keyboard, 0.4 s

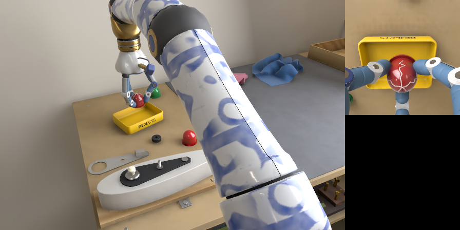R -123 376 715, 1 100 -1, -99 0 -14, 30, tips 0 -24 146, 20 12 146, -19 10 146. Base. Camera 1306, -3 52 85, 100 5 0

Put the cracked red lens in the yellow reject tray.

> a5 f17 w13 x15
